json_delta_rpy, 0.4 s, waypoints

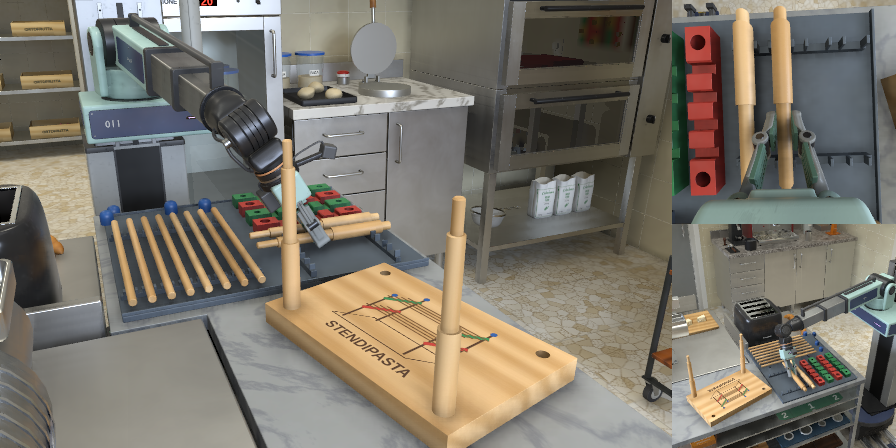R 751 207 33, 1 50 -87, 100 -2 0, 16. Base. Camera 1680 -160 437, -86 37 -36, 40 92 0

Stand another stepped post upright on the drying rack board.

{"arm": {"position": {"x": 8.9, "y": 1.8, "z": 62.6}, "rotation": {"roll": -0.9, "pitch": -1.8, "yaw": 1.0}, "grip": 0.00}, "base": {"forward": 0.0, "left": -0.2, "turn_left": 0.0}}
